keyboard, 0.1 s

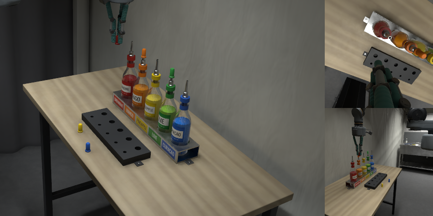R -102 594 1516, 1 100 0, 97 -1 22, 12. Camera 883, 4 49 87, 100 -9 0

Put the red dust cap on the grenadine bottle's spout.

> d12 r5 w13 x5
